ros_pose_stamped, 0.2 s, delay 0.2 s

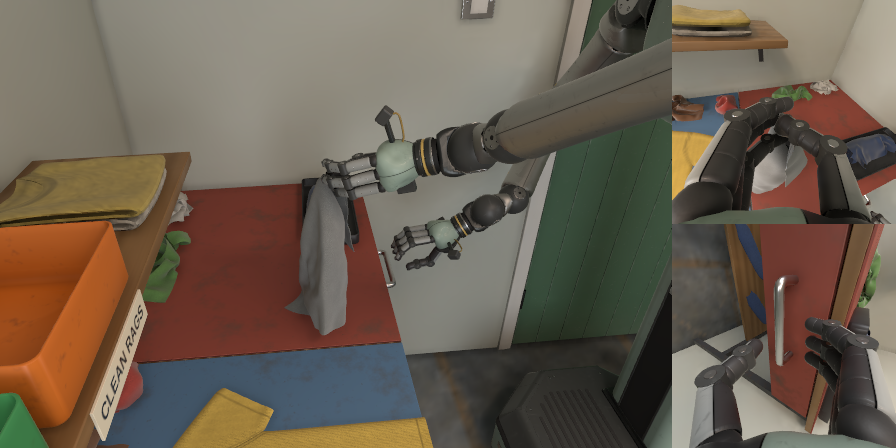R 559 -203 750, 83 -2 -55, 55 9 83, 50, tips 0 -34 145, 23 32 147, 0 33 147, -23 32 147. L 750 47 1126, 89 -33 -30, -35 -94 0, 0, tips 0 3 142, 23 1 143, 0 -14 148, -23 1 143. Base. Camera 797 797 1511, -5 -84 -54, -100 8 -3
right_pose: {position: {x: 0.5586, y: -0.2032, z: 0.7496}, orientation: {x: 0.596, y: 0.649, z: 0.313, w: 0.355}}
right_gripper: {position: 0.0497}
right_thumb: {thumb_x: 0.0000, thumb_y: -0.0344, thumb_z: 0.1453}
right_index: {index_x: 0.0230, index_y: 0.0321, index_z: 0.1469}
right_middle: {middle_x: 0.0000, middle_y: 0.0329, middle_z: 0.1470}
right_ring: {ring_x: -0.0230, ring_y: 0.0323, ring_z: 0.1467}
left_pose: {position: {x: 0.7505, y: 0.0467, z: 1.1256}, orientation: {x: 0.794, y: -0.140, z: 0.582, w: 0.105}}
left_gripper: {position: 0.0000}
left_thumb: {thumb_x: 0.0000, thumb_y: 0.0029, thumb_z: 0.1420}
left_index: {index_x: 0.0230, index_y: 0.0010, index_z: 0.1434}
left_middle: {middle_x: 0.0000, middle_y: -0.0135, middle_z: 0.1479}
left_ring: {ring_x: -0.0230, ring_y: 0.0009, ring_z: 0.1433}
base: {forward: 0.0000, left: 0.0000, turn_left: 0.000}

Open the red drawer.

right_pose: {position: {x: 0.5591, y: -0.2092, z: 0.7335}, orientation: {x: 0.619, y: 0.616, z: 0.343, w: 0.346}}
right_gripper: {position: 0.0503}
right_thumb: {thumb_x: 0.0000, thumb_y: -0.0344, thumb_z: 0.1454}
right_index: {index_x: 0.0230, index_y: 0.0315, index_z: 0.1470}
right_middle: {middle_x: 0.0000, middle_y: 0.0332, middle_z: 0.1470}
right_ring: {ring_x: -0.0230, ring_y: 0.0318, ring_z: 0.1467}
left_pose: {position: {x: 0.7504, y: 0.0467, z: 1.1258}, orientation: {x: 0.794, y: -0.140, z: 0.582, w: 0.105}}
left_thumb: {thumb_x: 0.0000, thumb_y: -0.0061, thumb_z: 0.1368}
left_index: {index_x: 0.0230, index_y: 0.0011, index_z: 0.1434}
left_middle: {middle_x: 0.0000, middle_y: 0.0008, middle_z: 0.1427}
left_ring: {ring_x: -0.0230, ring_y: 0.0006, ring_z: 0.1431}
base: {forward: -0.0001, left: 0.0000, turn_left: 0.000}
